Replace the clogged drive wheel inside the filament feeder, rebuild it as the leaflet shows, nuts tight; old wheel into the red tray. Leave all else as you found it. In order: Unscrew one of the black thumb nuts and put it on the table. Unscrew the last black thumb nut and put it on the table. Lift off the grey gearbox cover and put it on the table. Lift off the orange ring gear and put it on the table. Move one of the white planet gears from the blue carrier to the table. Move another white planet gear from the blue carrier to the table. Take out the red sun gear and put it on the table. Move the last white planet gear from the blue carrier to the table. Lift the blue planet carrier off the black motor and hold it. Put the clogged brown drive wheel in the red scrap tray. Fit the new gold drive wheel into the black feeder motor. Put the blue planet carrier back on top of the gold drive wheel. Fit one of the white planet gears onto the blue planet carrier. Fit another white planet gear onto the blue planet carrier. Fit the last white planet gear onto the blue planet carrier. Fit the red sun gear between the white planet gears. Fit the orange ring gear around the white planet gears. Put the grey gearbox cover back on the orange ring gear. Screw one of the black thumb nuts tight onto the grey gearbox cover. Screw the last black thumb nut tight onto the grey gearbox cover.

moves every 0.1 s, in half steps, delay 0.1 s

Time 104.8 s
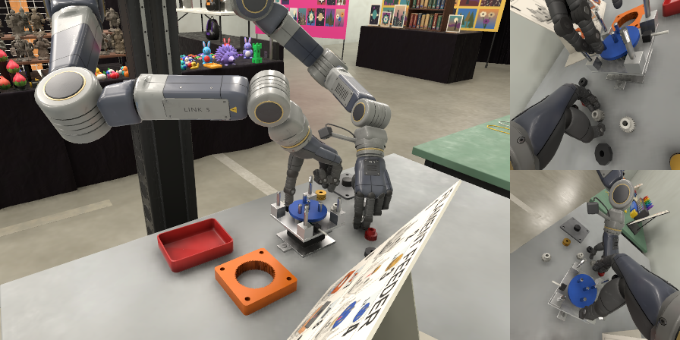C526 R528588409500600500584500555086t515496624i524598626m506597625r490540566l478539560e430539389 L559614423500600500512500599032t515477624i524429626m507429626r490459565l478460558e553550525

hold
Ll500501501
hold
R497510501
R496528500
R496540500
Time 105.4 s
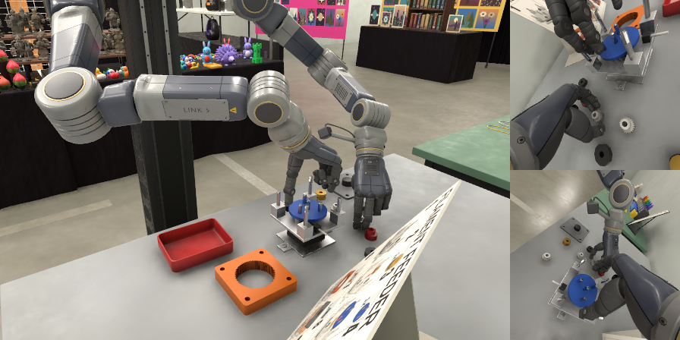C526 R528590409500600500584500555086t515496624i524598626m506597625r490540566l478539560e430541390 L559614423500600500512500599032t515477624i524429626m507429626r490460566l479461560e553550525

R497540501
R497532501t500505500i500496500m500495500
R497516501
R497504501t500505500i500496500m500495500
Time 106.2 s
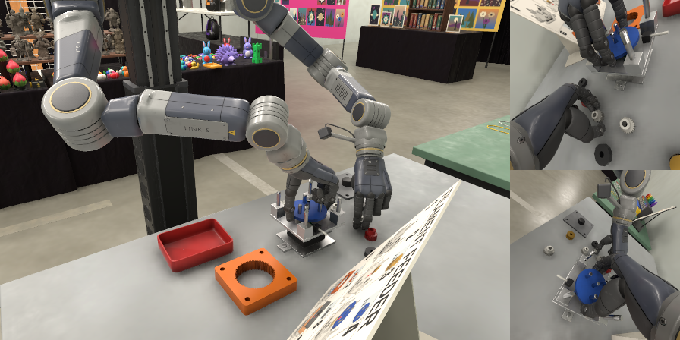C526 R528599408500600500584500555071t515504624i524591626m506589625r490540566l478539560e430544392 L559614423500600500512500599032t515477624i524429626m507429626r490460566l479461560e553550525

Rt500507500i500498500m500497499l501500499
Rt500514500i499494500m500494499r500500497l501500497
Rt501519499i499491500m500492499
Rt501518500r500500497l501500497
Rt501519499i499490500m500490499r500500497l501500497 L497488501
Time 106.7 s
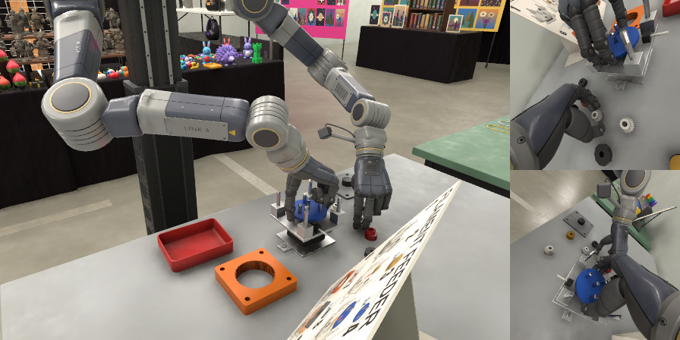C526 R527599408500600500584500555069t515506624i524590625m506588625r490540563l479539557e430544392 L559614423500600500512500599032t515477624i524429626m507429626r490460566l479461560e553550525

R497494501 L497468501
R497486501r500500497l500500498e505488491 L490452513500498500500t500502500i500499500m500498500
R497476501r500500497l500500498 L479448532500496500500
R497464501500500500500 L468456553500496500500m500499500
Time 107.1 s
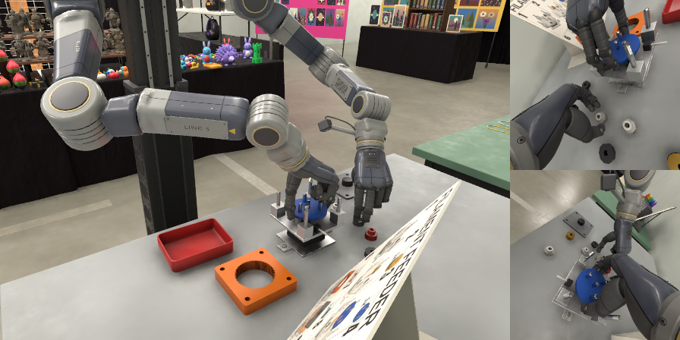C526 R527597408500600500584500555068t516506624i524590625m506588625r490540560l479539554e430542391 L558607425500600500511500599034t515478624i524429626m507429626r490460566l479461560e554548529

R497454501t500519499r500501498l500501498 L458474570500494500500e469498570
R486452497500502500500 L451490578500494500500e459500576
R468454491500510500500 L451500578500494500500e451500573
R447464479500516500500r499501499l500501499 L456510569502494501500e452496565
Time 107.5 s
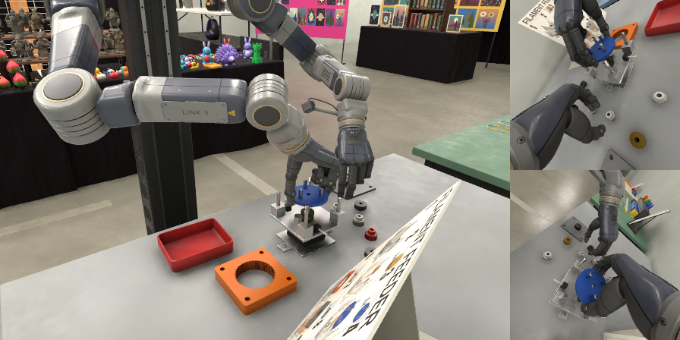C526 R526587408500600500584500554068t515506624i524590625m506588625r490541558l479540552e426539388 L549602441500600499506501600035t515479624i524428626m507428626r490460566l479461560e545548546

R430474462500518500500 L463518557502496501500e471480550
R425486446502520501500 L473524540e495472534
R436496431502522501500r500501499l500501499 L484526523500498500500e505480515
R447502419500520500500 L492520509e510486503
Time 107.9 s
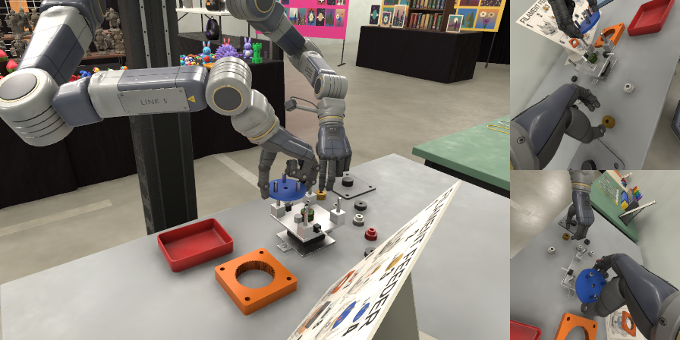C526 R511583398500600500592500540068t515506624i524590625m506588625r490541557l478541551e410540386 L543607452500600499504500600035t515479624i524428626m507428626r490460566l479461560e541544555

R454506414500520500500 L498510503e514488496
R455510417500522500500 Le514490496
R453518420499522502500
R456526429499520502500
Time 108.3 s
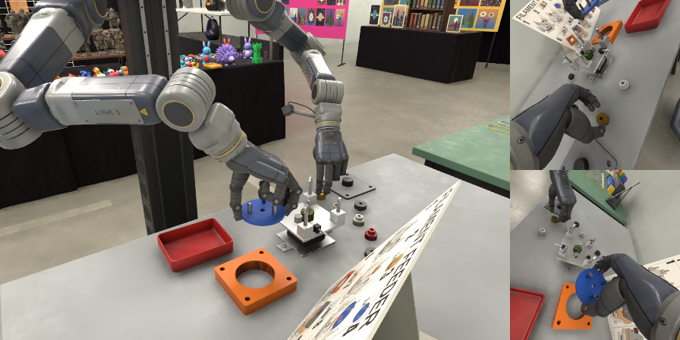C526 R501585379500600500597500525068t515506624i524590625m506588625r490542556l478542551e400542388 L542609452500600499503501600035t515479624i524428626m507428626r490460566l479461560e543542555

R462536446500516500500
R473538466500512500500
R487532483499510502500e493508508
R496522495e498502503
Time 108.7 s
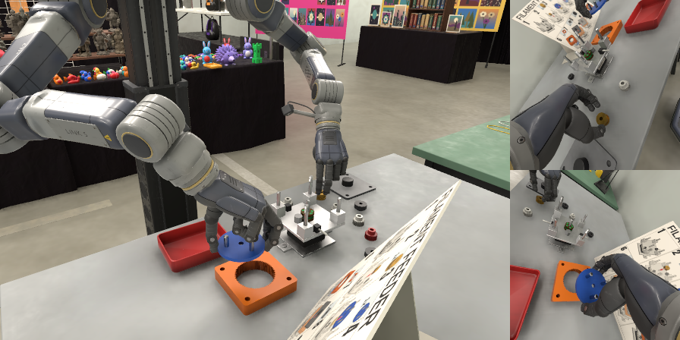C526 R494593369500600501599500513068t515506624i524590625m506588625r490542556l478542551e397545390 L542609452500600499503501600035t515479624i524428626m507428626r490460566l479461560e543542555

R497510501498502499500
hold
hold
R497498501
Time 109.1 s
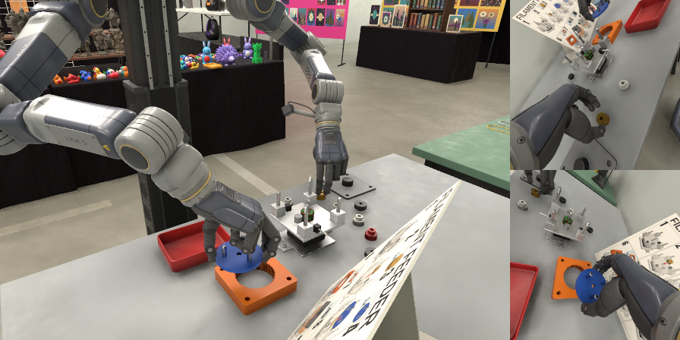C526 R494595368500600500599500512068t515506624i524590625m506588625r490542556l478542551e396545391 L542609452500600499503501600035t515479624i524428626m507428626r490460566l479461560e543542555

hold
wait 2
L499480502500496500500e513486498
L498458499500492500500e522474498
L493434492500490500500
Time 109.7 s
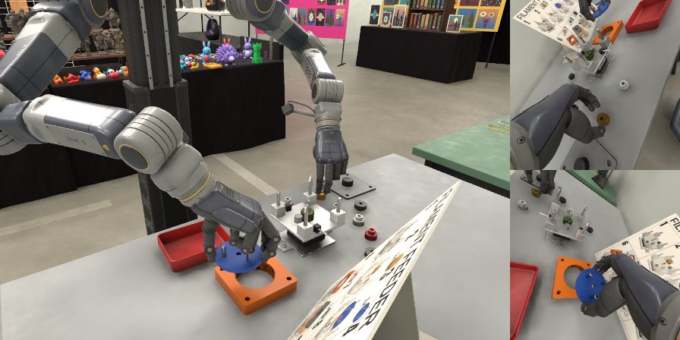C526 R494595368500600500599500512068t515506624i524590625m506588625r490542556l478542551e396545391 L542606452500600500501500600035t515479624i524428626m507428626r490460566l479461560e545539555

L490414481502486501500
L488408465502484501500
L481414448501484498500
L474432428501482498500e537542403
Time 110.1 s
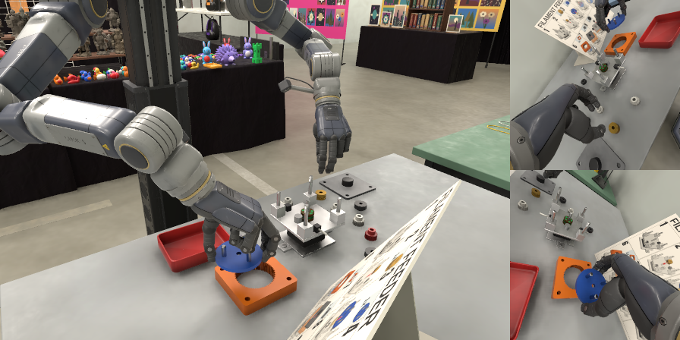C526 R494595368500600500599500512068t515506624i524590625m506588625r490542556l478542551e396545391 L540588446500600500490500600035t515479624i524428626m507428626r490460566l479461560e550541547

L469450413500482500500e535546377
L466470407500482500500e532534366
L465488404500482500500e524522364
L465512404498482499500e507518375
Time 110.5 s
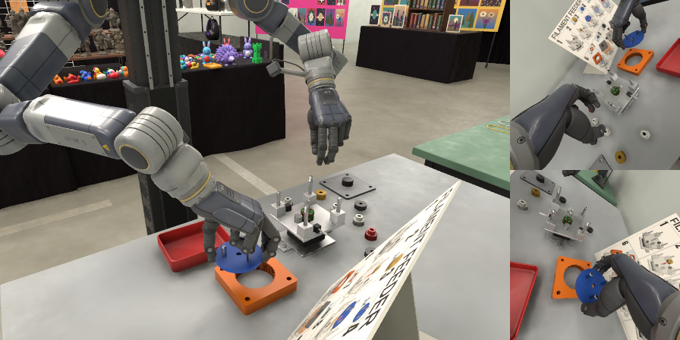C526 R494595368500600500599500512068t515506624i524590625m506588625r490542556l478542551e396545391 L534578427500600501476499597035t515479624i524428626m507428626r490460566l479461560e556548519

L467536412498484499500e489520397
L476558438498486499500e478526437
L484568463498486499500e474528469
L493558484498490499500
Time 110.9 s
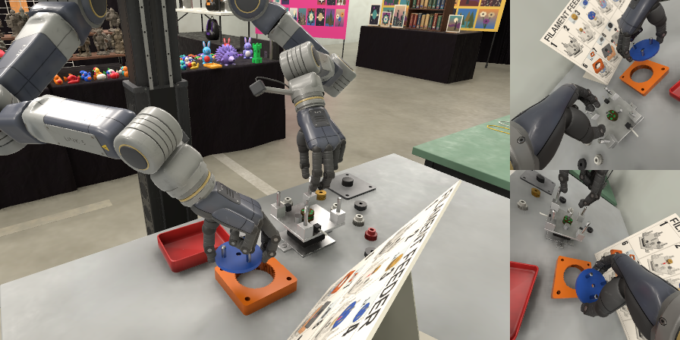C526 R494595368500600500599500512068t515506624i524590625m506588625r490542556l478542551e396545391 L528588410500600501464499593035t515479624i524428626m507428626r490460566l479461560e553553503

L497540498498494499500
L499520502
L499508502
hold
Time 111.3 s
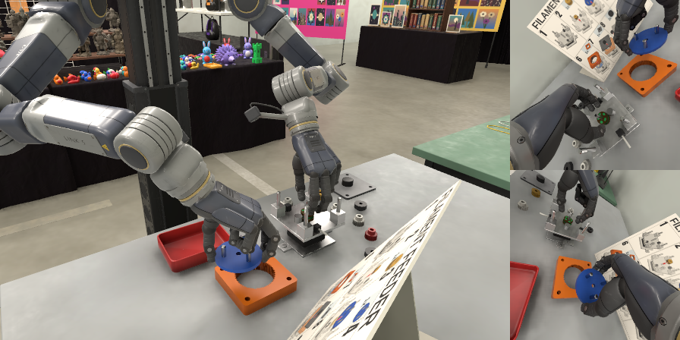C526 R494595368500600500599500512068t515506624i524590625m506588625r490542556l478542551e396545391 L528595408500600500460500592035t515479624i524428626m507428626r490460566l479461560e550556504

hold
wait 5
L501498503
Rt499518499m501490499r500501499
hold
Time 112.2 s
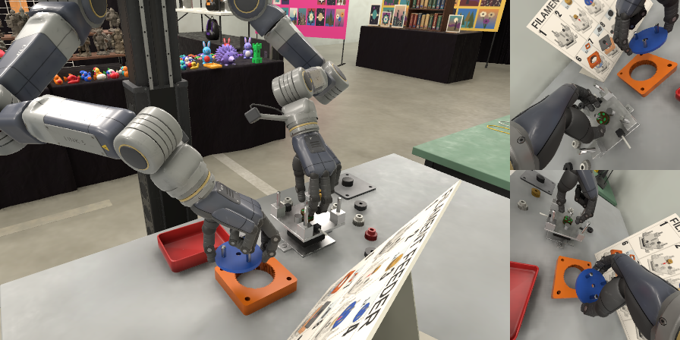C526 R494595368500600500599500512068t515506624i524590625m506588625r490542556l478542551e396545391 L528595409500600500460500592035t515479624i524428626m507428626r490460566l479461560e550556504

hold
L501510503
L501518503
L499520502
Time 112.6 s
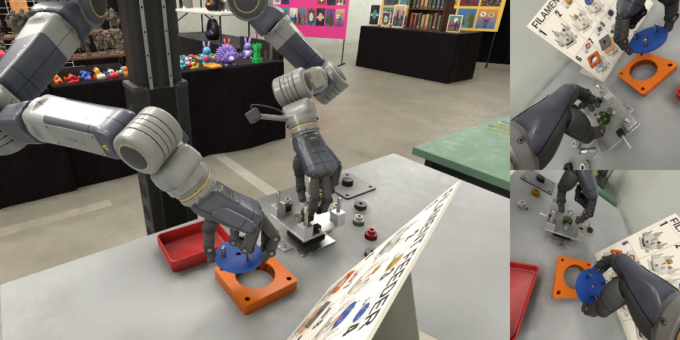C526 R494595368500600500599500512068t514505624i524590625m506588625r490543555l478542551e396545391 L528597409500600500460500592035t515479624i524428626m507428626r490460566l479461560e550557505

Rt502519499 L499516502t500496500i500505500m500505500
L499510502t500495500i500506500m500506500
L499506502i500506500m500506500
L499502502500498500500t500496500i500506500m500506500
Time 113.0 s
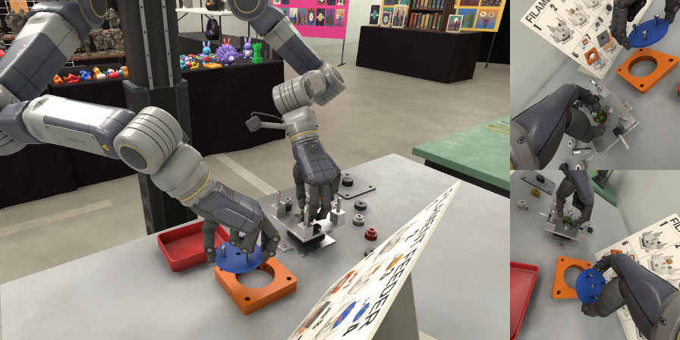C526 R494595368500600500599500512068t515505624i524590625m506588625r490543555l478542551e396545391 L528600409500600500460500592027t515475624i524433626m507433626r490460566l479461560e549558505

Lt500496500i500506500m500506500
Lt500501500i500501499m500506499
Lt501497499i499503499m500502499
L498500503t501491498i499505498m499503498r500500498l500499498
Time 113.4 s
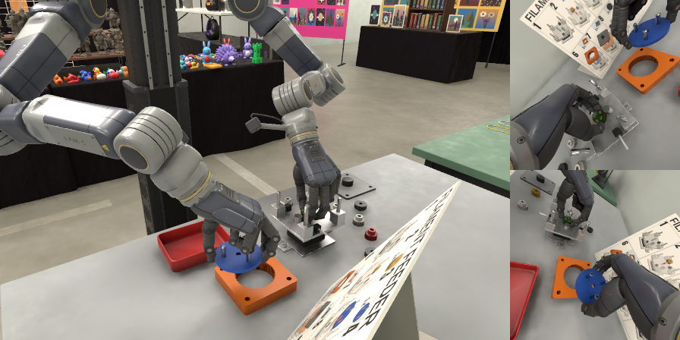C526 R494595368500600500599500512068t515505624i524590625m506588625r490543555l478542551e396545391 L528600409500600500460500591023t515474625i524435626m507437626r490460566l479461560e549558505

Lt501486496i499508498m499505497r500500497l501500497
Lt501490498i499507498m500504498l501499497
Lr500500497l501499497
L499498502m500505498r500500497
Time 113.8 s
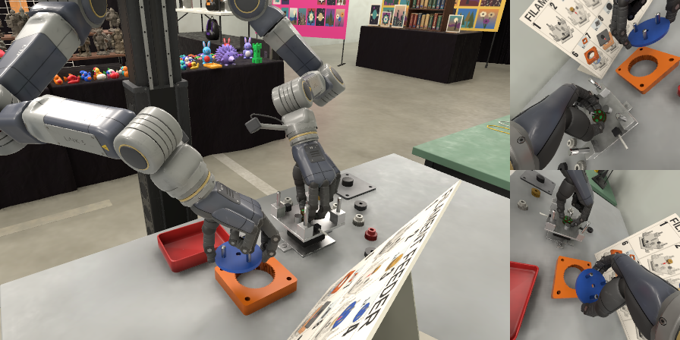C526 R494595368500600500599500512068t515505624i524590625m506588625r490543555l478542551e396545391 L528600409500600500460500591021t515472624i524436625m506437625r490460563l479460557e548558505

L499494502l500500498
L499486502t500490497r500500497l500500498
L499478502l500500498e510490494
L498470503i499507498r500499497l500499498e514486492
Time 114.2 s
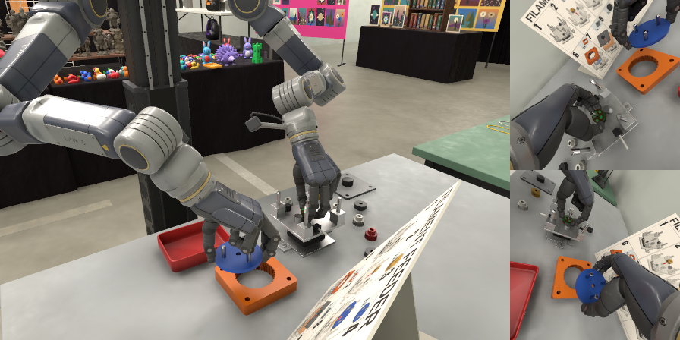C526 R494595368500600500599500512068t515505624i524590625m506588625r490543555l478542551e396545391 L528599409500600500460500591021t515472624i524436625m506438625r490460560l479460554e549557505

L499460502t501489497l500499498
Rt502519499i498491500 L499456502r500499498
L498454503r500499499l500499499
L488456500500508500500i498508498m500506498
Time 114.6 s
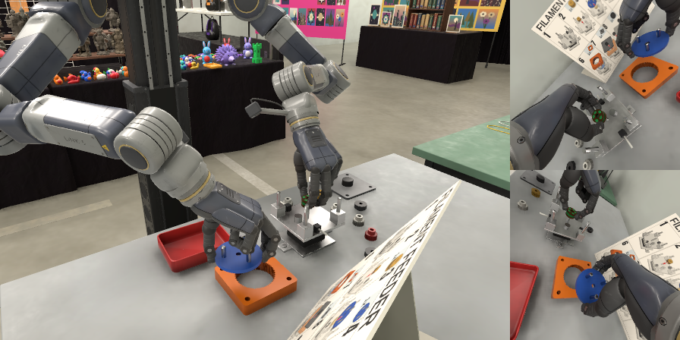C526 R494595368500600500599500512068t515505624i524590625m506588625r490543555l478542551e396545391 L528590409500600500460500591020t515472624i524436625m506437625r490459557l478459552e552554502

L465462496500522500500t501487497r500499499
L447472493500530500500r499499499e513482473
L434486490500534500500r499499499e509484468
L428496489500536500500e503490467
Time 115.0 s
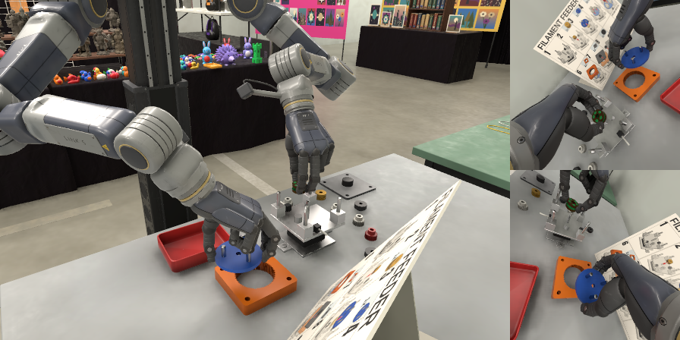C526 R494595368500600500599500512068t516505624i523590625m506588625r490543555l478542551e396545391 L519583407500600500476500597020t515472624i524436626m506438625r490458556l478458551e554551497

L425500490500534500500e497492464
L425502490500534500500e496492463
L427504491499534502500e493492464
L427508491499536502500e493494464
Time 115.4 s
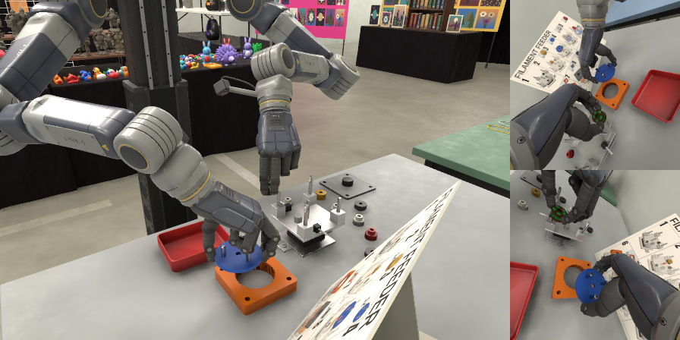C526 R494595368500600500599500512068t516505624i523590625m506588625r490543555l478542551e396545391 L503583405500600501503499600020t515472624i524436626m506438625r490458556l478458551e553549489

L427510491500536500500e491494460
L428512489500534500500e486494460
L430516490499534502500e485494462
L432524491499534502500e484496463
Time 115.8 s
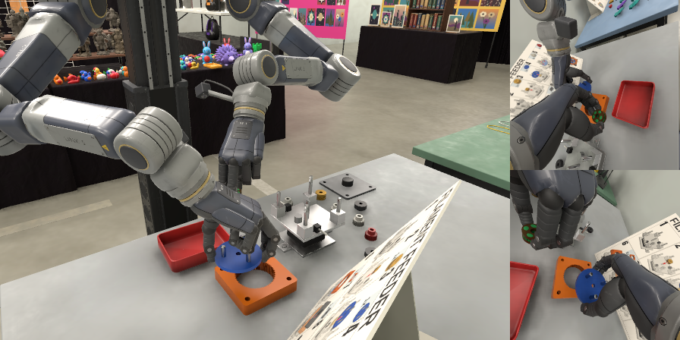C526 R494595368500600500599500512068t516505624i523590625m506588625r490543555l478542551e396545391 L487586402500600501529499596020t515472624i524436626m506438625r490458556l478458551e550547479

L436532491497534501500e480498466
L444542493497534501500
L455552498500534500500
L470550499500530500500
